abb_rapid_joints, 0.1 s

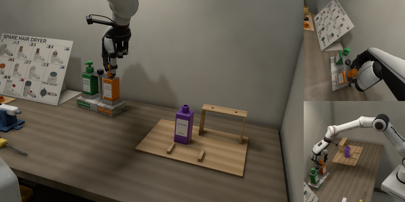R joints -17 39 78 26 50 -85, 711 313 1010, 1 -1 -100, 44 90 -1, 39, tips 21 36 177, 34 97 178, 8 96 178, -14 57 94, -30 55 85. Torso joints 583. Base. Camera 61 -552 1306, 67 65 -37, 71 -71 4
MoveAbsJ [-17.0,38.9,78.0,26.1,50.0,-85.0], vmax, fine, tool0;
g_MoveTo 39.4;
Set_thumb [20.9,35.9,176.7];
Set_index [33.9,96.8,177.9];
Set_middle [8.5,96.5,178.2];
Set_ring [-14.1,56.8,93.9];
Set_little [-30.1,55.2,84.8];
Set_torso [582.7];
Set_base [0.0,0.0,0.0];

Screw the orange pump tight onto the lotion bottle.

MoveAbsJ [-15.1,46.7,65.5,21.5,69.7,-105.8], vmax, fine, tool0;
g_MoveTo 39.1;
Set_thumb [20.9,35.3,176.8];
Set_index [34.1,96.1,177.8];
Set_middle [8.4,96.5,178.2];
Set_ring [-14.2,56.8,94.1];
Set_little [-29.8,55.1,84.0];
Set_base [-0.1,0.2,0.0];
